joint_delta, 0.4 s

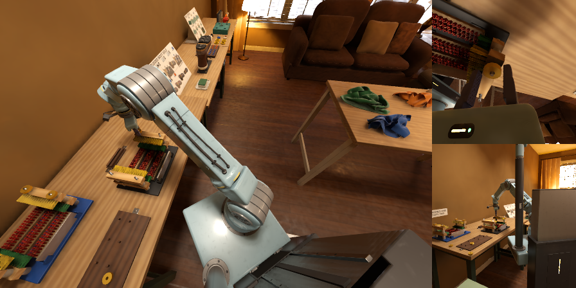R joints -30 44 -7 76 -14 71 95, 610 264 941, 0 0 -100, 100 -4 0, 41. Torso joints 487. Camera 4 150 1465, 52 -28 -81, -47 -88 0

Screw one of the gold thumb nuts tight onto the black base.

R555500630498395500043500
